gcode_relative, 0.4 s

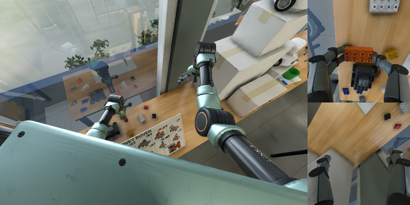R 614 -91 334, 0 0 -100, 0 100 0, 126, tips 0 -75 146, 12 74 147, -12 74 147. L 414 313 73, 1 0 -100, -71 -71 -1, 57, tips 0 37 145, 12 -37 146, -12 -37 147. Base. Camera 119 16 928, 47 12 -87, 24 -97 0

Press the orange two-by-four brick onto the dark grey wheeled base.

T1 G91 G1 X-0.1 Y0.3 Z0.1
T2 G91 G1 X-81.2 Y63.1 Z11.6 A0.1 B-0.2 C-2.8 S42.7
